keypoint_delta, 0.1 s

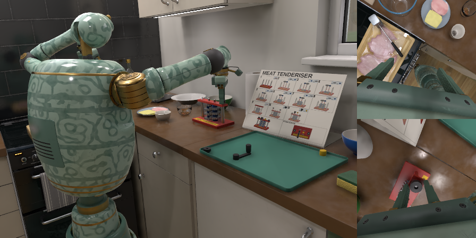R 187 317 1398, 0 100 0, -26 0 -97, 37. L -435 162 1537, 18 96 23, 78 0 -62, 110. Base. Camera 446, -2 27 96, 100 6 0

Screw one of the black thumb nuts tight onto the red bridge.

R500500499500499501500500501 B500500500
